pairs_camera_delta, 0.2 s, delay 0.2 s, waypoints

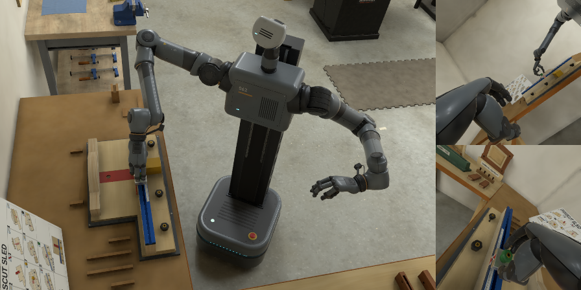R -297 108 1678, -9 70 71, 2 71 -70, 36, tips 17 20 123, 26 73 125, 6 72 124, -13 40 66. L 377 184 1596, -71 58 40, 67 37 65, 49, tips 17 -14 123, 27 -79 124, 6 -79 124, -13 -40 67. Base. Camera 1454, 8 -69 -72

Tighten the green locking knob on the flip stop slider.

R: position x=+0 y=+0 z=-1 rotation rx=+2.5 ry=-22.0 rz=-22.9 grip=-1 thumb thumb_x=+0 thumb_y=+1 thumb_z=+0 index index_x=+0 index_y=-1 index_z=+0 middle middle_x=+0 middle_y=-1 middle_z=+0 ring ring_x=+0 ring_y=+0 ring_z=+0 | L: position x=+0 y=+0 z=+0 rotation rx=+0.1 ry=+0.2 rz=-0.4 grip=+1 thumb thumb_x=+0 thumb_y=+0 thumb_z=+0 index index_x=+0 index_y=+1 index_z=+0 middle middle_x=+0 middle_y=+0 middle_z=+0 ring ring_x=+0 ring_y=+0 ring_z=+0 | base forward=+0 left=+0 turn_left=+0.0
